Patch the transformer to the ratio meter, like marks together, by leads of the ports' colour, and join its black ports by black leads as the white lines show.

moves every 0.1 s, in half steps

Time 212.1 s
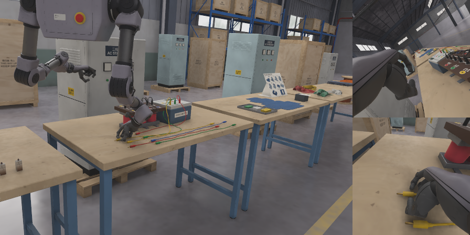C515 R430640623463587468452511587012t514527608i522564609m505544567r489540561l473538555e444552554 L366568707548580537441560446010t515471608i522436609m505456575r489460566l473463559e319553598

Rm500500506r500499506
Rt501502500m500500505l500500503
R500486500m500499504
R500462500l500500501
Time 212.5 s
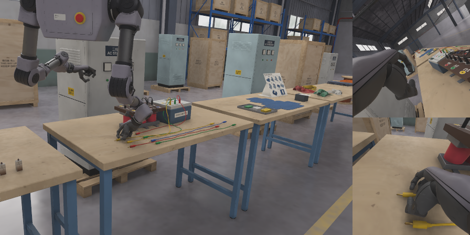C515 R430638624463587469452511587010t515529608i522564609m505543573r489540565l473538559e443552553 L366568707548580537441560446010t515471608i522436609m505456575r489460566l473463559e319553598

R501450499
R500452500m500500501
R500466500
hold
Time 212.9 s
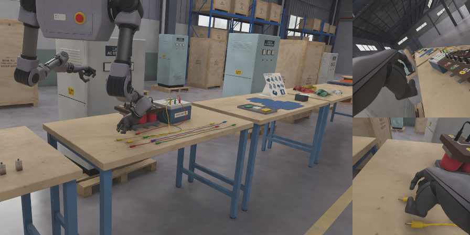C515 R430629623463587469452511587009t515529608i522564609m505543574r489540565l473538559e442550549 L366568707548580537441560446010t515471608i522436609m505456575r489460566l473463559e319553598

hold
hold
R518490502
R541478505
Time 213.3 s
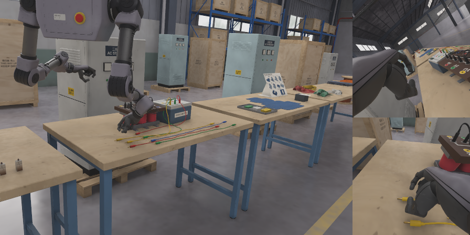C515 R433627624463587468452511587009t515529608i522564609m505543574r489540565l473538559e444550548 L366568707548580537441560446010t515471608i522436609m505456575r489460566l473463559e319553598

R565468507500498497500
R576464510497496497500
R590462513497496497500
R602462513497496497500
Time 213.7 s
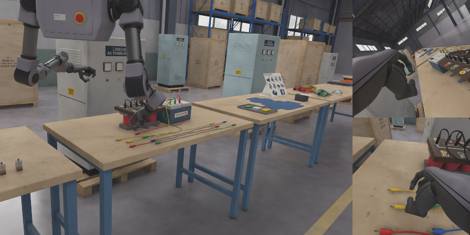C515 R450619626466588466450513586009t515529608i522564609m505543574r489540565l473538559e461549548 L366568707548580537441560446010t515471608i522436609m505456575r489460566l473463559e319553598

R606470514496496499500
R606484514494496497500
R603510514496496496500
R592536511496496496500
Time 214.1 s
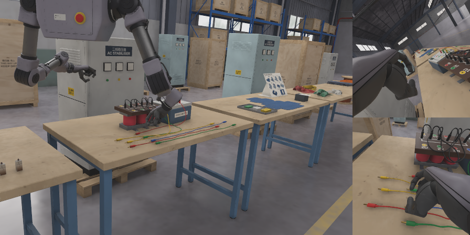C515 R471618628469587463448517584009t515529608i522564609m505543574r489540565l473538559e484544553 L366568707548579537441561446010t515471608i522436609m505456575r489460566l473463559e319553598

R565556510494498497500
R538568505496498499500
R516562502499496501500
R504546501
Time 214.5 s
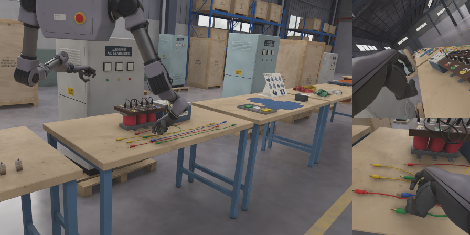C515 R481632629469586459446519582009t515529608i522564609m505543574r489540565l473538559e484546564 L366568707548580537441560446010t515471608i522436609m505456575r489460566l473463559e319553598

R501524501
hold
hold
hold
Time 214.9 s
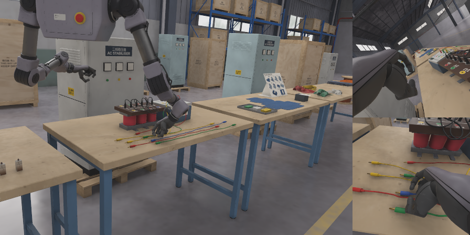C515 R481633629470586460446519582009t515529608i522564609m505543574r489540565l473538559e483547567 L366568707548580537441560446010t515471608i522436609m505456575r489460566l473463559e319553598

R487514498
R476530498
R479534498
R492528500
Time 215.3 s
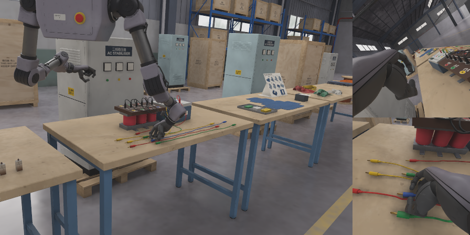C515 R477638629469586460446519582009t515529608i522564609m505543574r489540565l473538559e479549569 L366568707548580537441560446010t515471608i522436609m505456575r489460566l473463559e319553598

R500516500
R500506500
hold
Ri500502502l500500501
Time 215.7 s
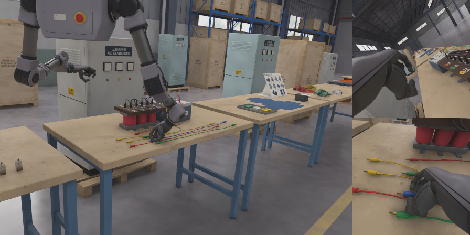C515 R477640629470586460446519582009t516529608i522562608m505543574r489540565l473538559e479549570 L366568707548580537441560446010t515471608i522436609m505456575r489460566l473463559e319553598

Rt500502501i500500502
Rt500505500i500497501
R501504499497500500500i500497501
Ri500496501
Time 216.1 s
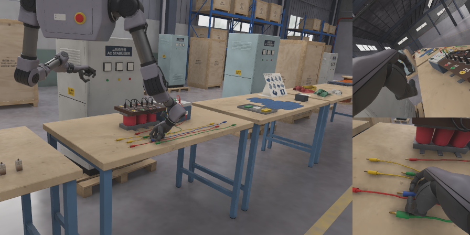C515 R477640629470586459446519582005t516532608i522560609m505543574r489540565l473538560e479549570 L366568707548580537441560446010t515471608i522436609m505456575r489460566l473463559e319553598

Rt499498500i499496501
Ri499496501
Ri499496500
Ri500496500
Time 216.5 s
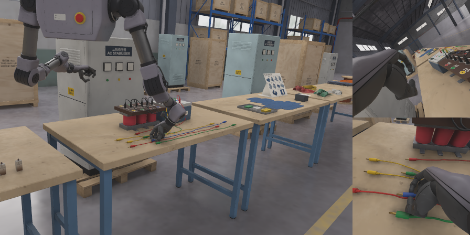C515 R477640629470586460446519582005t515529608i522554609m505543574r489540565l473537560e479549570 L366568707548580537441560446010t515471608i522436609m505456575r489460566l473463559e319553598

R500504497i500496500
Rt500503500i500500501
Rt501509498i500496498m500500498r500500499l500500499
Rt502515495i500491494m500500497r500500497l500500497
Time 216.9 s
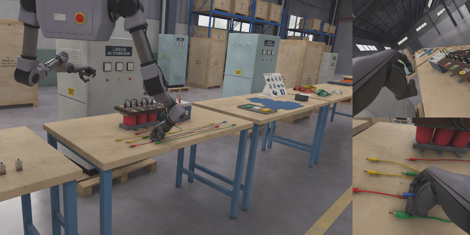C515 R477640629470586460446520582003t515531609i521553609m505543573r489540565l473537559e479549570 L366568707548580537441560446010t515471608i522436609m505456575r489460566l473463559e319553598

Rt502518493i499488492m500500497
R499498499m500500497r500500497
R499494499m500500497r500500497l500500498
R500486500i499487492m500500497l500500498
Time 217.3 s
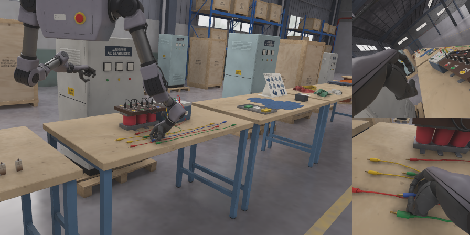C515 R477640629470586459446520582000t514533609i521553609m505543570r489540561l473537556e479549569 L366568707548580537441560446010t515471608i522436609m505456575r489460566l473463559e319553598

R500478500t503512495i499490495m500500497r500500497l500500498
R500484500t503508497i500494497m500500497r500501497l500500498
Rm500500497l500501498
Rm500500497r500501498l500501498
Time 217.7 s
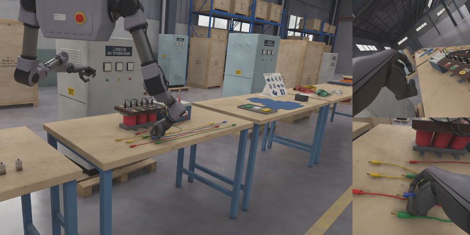C515 R477637629470586459446520582001t514533609i521553610m505543566r488541558l473538553e480549567 L366568707548580537441560446010t515471608i522436609m505456575r489460566l473463559e319553598

Rt502508496r500501498l500501498
R501496499m500501498
R500480500
R500460503m500501499r500501499l500501499
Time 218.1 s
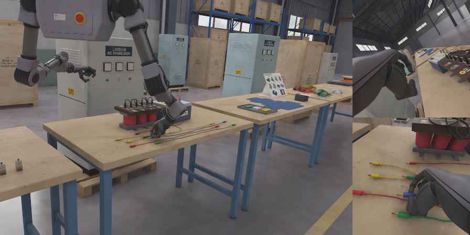C515 R477633629470586459446520582001t514533609i521553610m505544563r488542556l473539552e480548566 L366568707548580537441560446010t515471608i522436609m505456575r489460566l473463559e319553598

R501440507
R500428511503498500500
R498412521510494499500t502509496i499493495l500501500
R497404531521490496500t502510495i499491494
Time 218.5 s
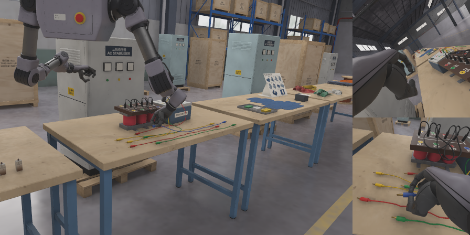C515 R477617633472589463444516581001t514533609i521553610m505545563r488543555l472540551e486544560 L366568707548580537441560446010t515471608i522436609m505456575r489460566l473463559e319553598

R498404541528486495500t502512494i499490493
R496408548533482493500t503513494i499489493
R498416555534482492500t503514493i499488492
R498424558535482493500t504516492i499486491
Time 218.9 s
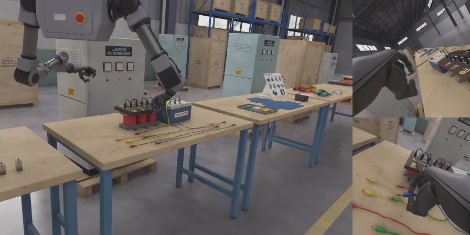C515 R477600643481596480435503576001t514533609i521553610m505545563r488543555l472540551e495538557 L366568707548580537441560446010t515471608i522436609m505456575r489460566l473463559e319553598

R498432561537482492500
R498440564537482492500
R496450562537482492500
R496454565537482492500
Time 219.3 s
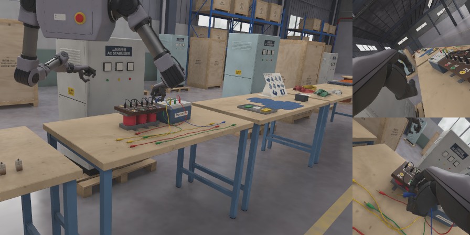C515 R477585659489599508424486564001t514533609i521553610m505545563r488543555l472540551e499537560 L366568707548580537441560446010t515471608i522436609m505456575r489460566l473463559e319553598

R498460566537482492500
R498464569537482492500t503514493i499488492
R498472569537482492500t503515493i499487491
R498478569537482492500t503511495i499491494l500500499
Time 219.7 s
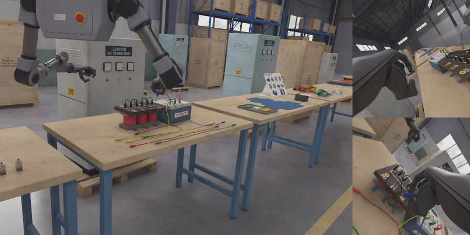C515 R477579673492595530416477550001t514533609i521553610m505545563r488543555l472540551e497540568 L366568707548580537441560446010t515471608i522436609m505456575r489460566l473463559e319553598

R496482571538480491500t503509496i500492495
R498486569536482491500t503508497i500493496
R497494572536482491500
R497500572538482491500
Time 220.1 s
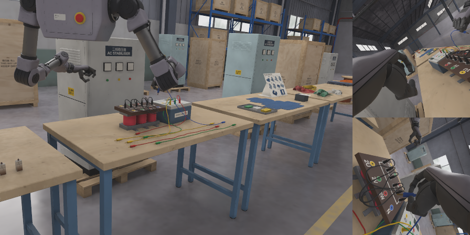C515 R476575691491582556408472527001t514533609i521553610m505545563r488543555l472540550e492543579 L366568707548580537441560446010t515471608i522436609m505456575r489460566l473463559e319553598

R497510572538482491500t502508496
R497522572536482491500
R497538572530484493500
R499554565523488495500t502510496i500492495
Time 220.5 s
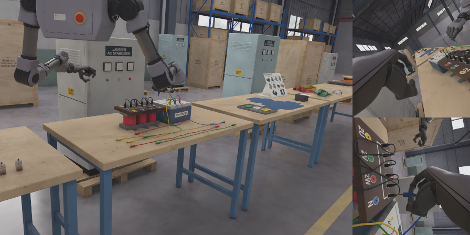C515 R475581707487567573404472509001t514533609i521553610m505545563r488543555l472540550e486545593 L366568707548580537441560446010t515471608i522436609m505456575r489460566l473463559e319553598

R499564545513494496500t502511495i499491494
R500562523t502512494i499489493
R500552508t503514493i499488492
R501540504t503515493i499487491
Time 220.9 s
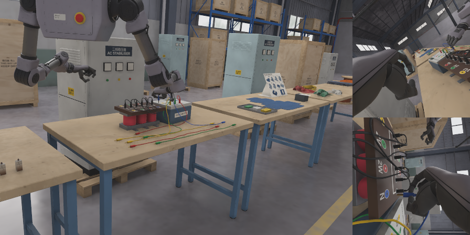C515 R475592712487564575404473506001t514533609i521553610m505545563r488543555l472540550e481544603 L366568707548580537441560446010t515471608i522436609m505456575r489460566l473463559e319553598

R501522501t503514493i499488492
R500508500t502509496i499492495
Rt502508497i499493496
hold
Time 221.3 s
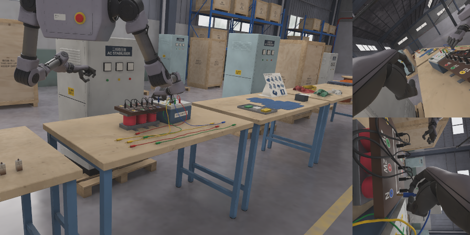C515 R475595713487565575404473506001t514533609i521553610m505545563r488543555l472540550e481544605 L366568707548580537441560446010t515471608i522436609m505456575r489460566l473463559e319553598

hold
R497510494
R496520490
R496518493
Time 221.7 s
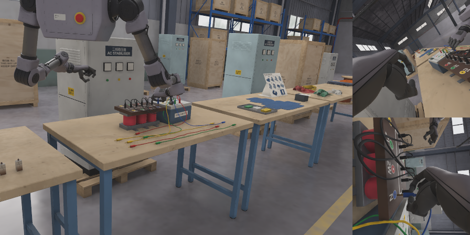C515 R475598711487565575404473507001t514533609i521553610m505545563r488543555l472540550e480544604 L366568707548580537441560446010t515471608i522436609m505456575r489460566l473463559e319553598

R497510500
R499504504
R499504504
R499502504
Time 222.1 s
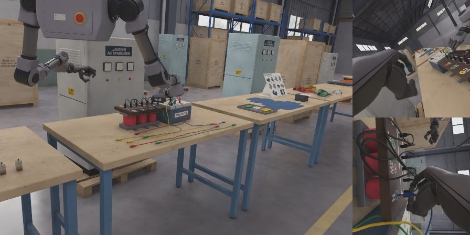C515 R474599712487565575404473507001t514533609i521553610m505545563r488543555l472540550e480544605 L366568707548580537441560446010t515471608i522436609m505456575r489460566l473463559e319553598

R499502504
R500504500
R501504496
R503504492
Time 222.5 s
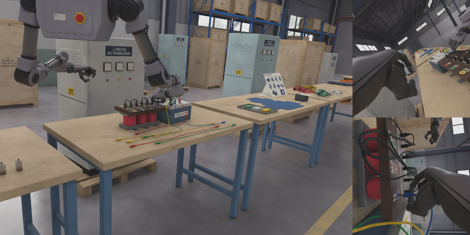C515 R474600712487565575404473507001t514533609i521553610m505545563r488543555l472540550e479544606 L366568707548580537441560446010t515471608i522436609m505456575r489460566l473463559e319553598

R504502490
R503502492
Rt503509496i500492495
Rt503511495i499490494
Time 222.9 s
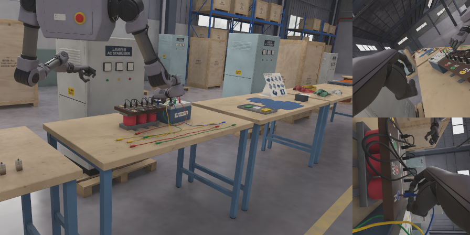C515 R475600711487565575404473507001t514533609i521553610m505545563r488543555l472540550e480545604 L366568707548580537441560446010t515471608i522436609m505456575r489460566l473463559e319553598

Rt503512494i499489492
Rt504514493i499488491
Rt504517491i499485489r500500501l500500501
R501500496497500500500t505519490i499483488
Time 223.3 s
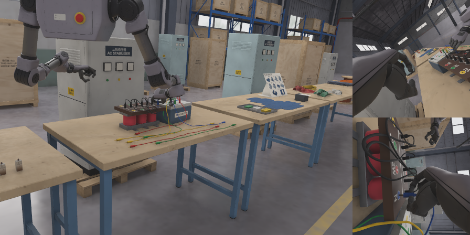C515 R475600711487565575404473507001t513533609i521553610m505545563r488543556l472540551e480545604 L366568707548580537441560446010t515471608i522436609m505456575r489460566l473463559e319553598

R503498492494500500500i499483487
R503498492493500501500t505518491i499484489
R503502494490502501500t505520490i499483488
R501504496486502500500t505520489i499482487
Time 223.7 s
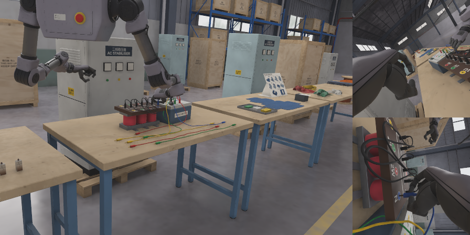C515 R475600710487569571404473509000t513534609i521553610m505545563r488543556l472540551e480545604 L366568708548580537441560446010t515471608i522436609m505456575r489460566l473463559e319553598

R501506496482500501500
R501506499476500501500t506520488i499481486
R503508500470502501500
R503508500467504501500
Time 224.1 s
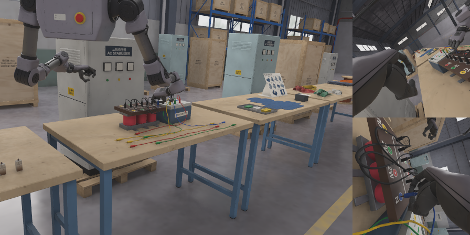C515 R475601710487580558405474515000t511535609i521554611m505545563r488543556l472540551e479543608 L366568708548580537441560446010t515471608i522436609m505456575r489460566l473463559e319553598

R503508497463502502500
R503508497463502502500
R504510496463502502500
R503514492476502501500
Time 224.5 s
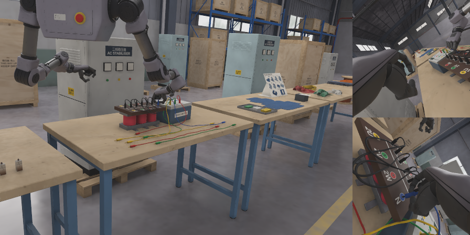C515 R475602710486592538405476522000t510535608i521554611m505545563r488543556l472540551e477540617 L366568708548580537441561446010t515471608i522436609m505456575r489460566l473463559e319553598

R502520487
R502526484
R500528486
R502528484
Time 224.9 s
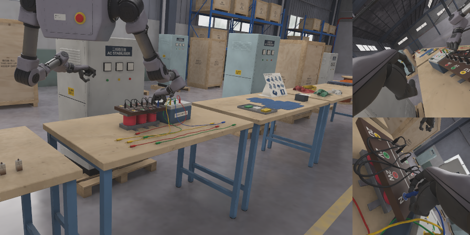C515 R476604709486592537406476523000t509536607i521554612m505545562r488543556l472540551e477539619 L366568708548579537441561446010t515471608i522436609m505456575r489460566l473463559e319553598

R502532482
hold
hold
hold
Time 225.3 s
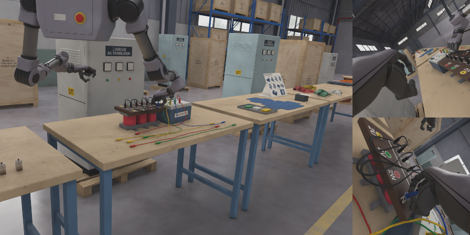C515 R475605709486592537405476523000t509536607i521554612m505545561r488543556l472540551e477539618 L366568708548579537441561446010t515471608i522436609m505456575r489460566l473463559e319553598

hold
R500512492t509516492i499482486
R499502499t508508496i500492492m500498504r500499504l500498503
R499500499t506497500i501505497m500497508r500499505l501498506
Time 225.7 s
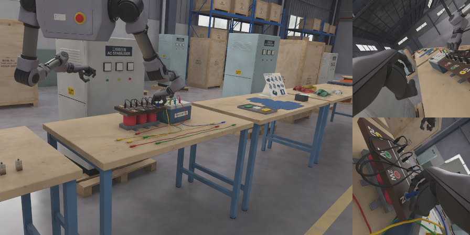C515 R475605709486592536405477523000t510536608i522555611m505544563r488542558l473539553e477539619 L366568707548580537441560446010t515471608i522436609m505456575r489460566l473463559e319553598

R501498499t505493501i501509498m500499512r500497507l500499506
R507484496t505493501i501510499m500500511r500498508l500499505
R511466495503502503500i501507500m500501509r500499508l500499503
R517442495503504503500t501498500i500502500m500502507r500500506
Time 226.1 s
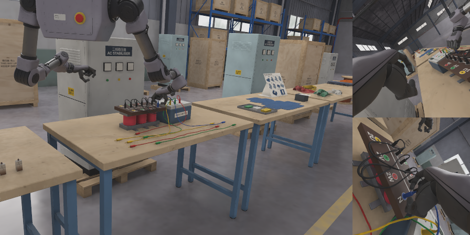C515 R478599707486592537406476524011t516529609i523565609m505543575r489540568l473538559e478540616 L366568707548580537441560446010t515471608i522436609m505456575r489460566l473463559e319553598

R526422495501504501500m500501503r500500501
R528410489499506501500t499501500m500500499r500500498
R531406478494508500500i500499500
R536414460489514500500m500500498
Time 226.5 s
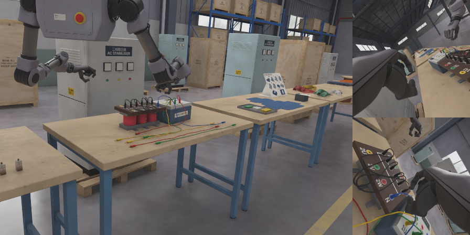C515 R483583705488592536407477528010t515529609i522564609m505544576r489540567l473537559e486540608 L366568707548580537441560446010t515471608i522436609m505456575r489460566l473463559e319553598

R539430440483522497500m500500499
R541464421477528494500m500500499
R538494410475534494500
R531518406475536497500
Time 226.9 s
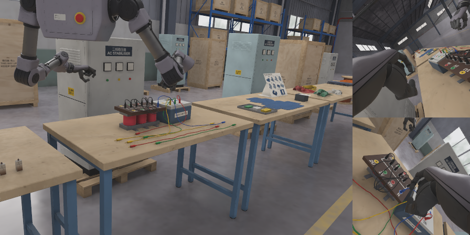C515 R492574689497597523414486549009t515530609i522564609m505544574r489540566l473537559e498538590 L366568707548580537441560446010t515471608i522436609m505456575r489460566l473463559e319553598

R526532406476534495500
R520542406477532497500
R514544408479530498500
R510546407480528497500
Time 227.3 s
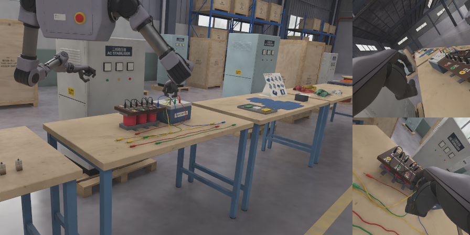C515 R497583665504600504431500572009t515530609i522564609m505544574r489540566l473537559e505533569 L366568707548580537441560446010t515471608i522436609m505456575r489460566l473463559e319553598

R504548407482526498500
R496548407483524500500
R493548407483522503500
R489548405484520504500
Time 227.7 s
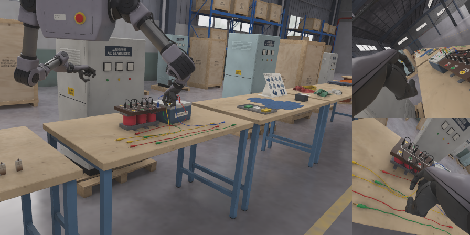C515 R496592647503600492443509582009t515530609i522564609m505544574r489540566l473537559e508526553 L366568707548580537441560446010t515471608i522436609m505456575r489460566l473463559e319553598

R487548406484518504500
R484548406486516505500
R483550408486514505500
R482550409484514507500
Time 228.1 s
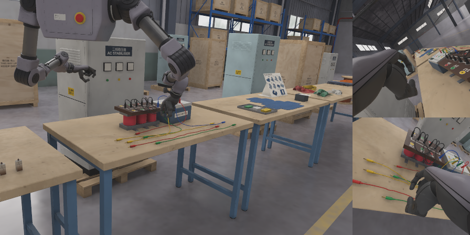C515 R492604624497598480454517587009t515530609i522564609m505544574r489540566l473537559e507520540 L366568707548580537441560446010t515471608i522436609m505456575r489460566l473463559e319553598

R480554413486512508500
R474558416484510510500
R466560422486510511500
R456564434488506514500
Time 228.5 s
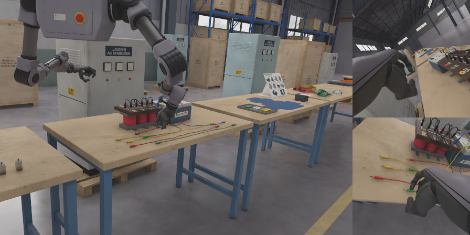C515 R485616605488595470460523589009t515530609i522564609m505544574r489540566l473537559e499522531 L366568707548580537441560446010t515471608i522436609m505456575r489460566l473463559e319553598

R444566443488502517500
R430560465493500518500
R420554483497498523500
R419542497500494523500
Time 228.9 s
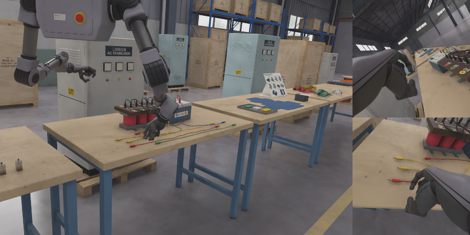C515 R469629598474590466456520587009t515530609i522564609m505544574r489540566l473537559e483533530 L366568707548580537441560446010t515471608i522436609m505456575r489460566l473463559e319553598

R426530507503492520500
R436520512504494518500
R449514513504496516500
R470508509
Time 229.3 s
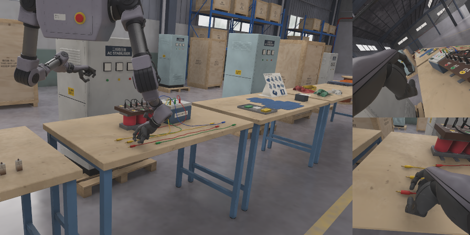C515 R457633601465588467450512586009t515530609i522564609m505544574r489540566l473537559e472540534 L366568707548580537441560446010t515471608i522436609m505456575r489460566l473463559e319553598

hold
hold
hold
hold
hold
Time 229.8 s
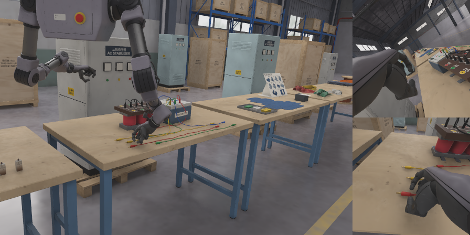C515 R455633601464587467450512586009t515530609i522564609m505544574r489540566l473537559e471541535 L366568707548580537441560446010t515471608i522436609m505456575r489460566l473463559e319553598

R489516503
R479530504500502500500
R482534504501504501500
R493528501
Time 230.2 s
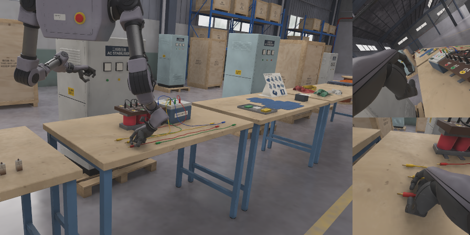C515 R452639602463587468451511587009t515530609i522564609m505544574r489540566l473537559e467543538 L366568707548580537441560446010t515471608i522436609m505456575r489460566l473463559e319553598

R500514500500500500500
hold
hold
R500502500
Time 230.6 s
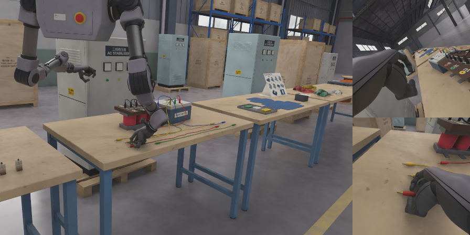C515 R452640602463587468451511587010t516529608i522564609m505544574r489540566l473537559e466544539 L366568707548580537441560446010t515471608i522436609m505456575r489460566l473463559e319553598

Rt500503500i500497500
Rt500504500i500496500
Rt500504500i500496500
Ri500496500
